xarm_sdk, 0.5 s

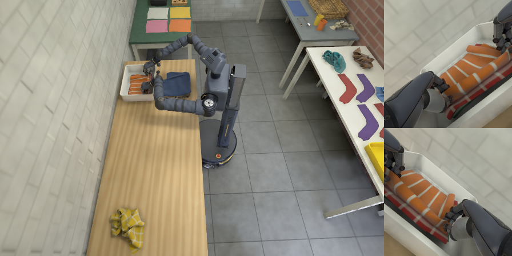R 679 -269 53, 15 12 -98, 93 31 18, 0, tips 15 44 122, 23 58 126, 4 58 125, -13 53 122, -28 55 109. L 642 -68 52, 19 -5 -98, -98 -7 -19, 0, tips 17 -44 122, 21 -59 125, 4 -57 124, -12 -53 122, -28 -56 109. Base. Camera 41 1106 1423, 9 -52 -85, -99 -15 -1
right.set_servo_cartesian([678.6, -268.8, 52.9, 169.5, -3.7, 108.9])
right.set_gripper_position(0)
right.move_thumb(14.6, 44.4, 122.1)
right.move_index(22.5, 57.9, 125.8)
right.move_middle(3.8, 57.5, 124.6)
right.move_ring(-12.6, 52.9, 121.6)
right.move_little(-27.8, 54.6, 109.5)
left.set_servo_cartesian([641.6, -68.2, 52.3, -169.2, -3.7, -86.7])
left.set_gripper_position(0)
left.move_thumb(17.0, -44.1, 121.9)
left.move_index(20.5, -59.0, 125.4)
left.move_middle(4.2, -57.3, 124.5)
left.move_ring(-12.2, -53.5, 121.7)
left.move_little(-27.8, -56.1, 109.2)
base.move(0.0, 0.0, 0.0)

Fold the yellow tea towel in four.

right.set_servo_cartesian([674.9, -269.7, 55.7, 170.1, -3.6, 108.9])
right.set_gripper_position(321)
right.move_thumb(15.0, 21.5, 123.9)
right.move_index(20.8, 71.5, 124.9)
right.move_middle(4.0, 72.9, 125.6)
right.move_ring(-12.6, 71.2, 121.1)
right.move_little(-28.2, 73.8, 109.6)
left.set_servo_cartesian([638.8, -68.9, 54.9, -170.1, -4.0, -87.1])
left.set_gripper_position(314)
left.move_thumb(15.3, -21.9, 124.6)
left.move_index(21.1, -72.1, 125.1)
left.move_middle(4.3, -71.7, 125.6)
left.move_ring(-12.8, -72.3, 121.7)
left.move_little(-27.0, -74.1, 109.6)
